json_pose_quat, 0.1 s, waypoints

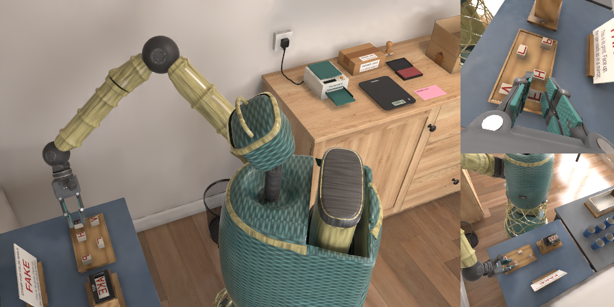R 697 5 61, -34 49 -80, 83 56 -1, 27. Camera 3 883 1324, 14 -71 -69, -98 -19 1
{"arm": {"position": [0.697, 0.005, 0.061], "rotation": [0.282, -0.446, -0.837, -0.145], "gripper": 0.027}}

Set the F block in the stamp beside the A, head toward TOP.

{"arm": {"position": [0.686, 0.018, 0.095], "rotation": [0.284, -0.443, -0.838, -0.141], "gripper": 0.000}}
